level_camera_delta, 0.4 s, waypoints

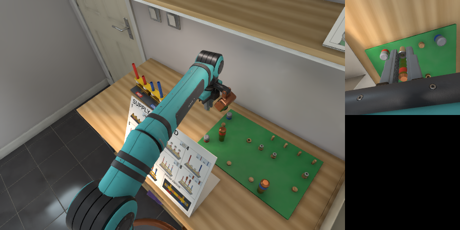R 72 682 577, 0 100 0, 75 0 66, 14. Base. Camera 833, -10 78 62, 99 13 0

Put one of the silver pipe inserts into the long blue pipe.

R372444580500502500495
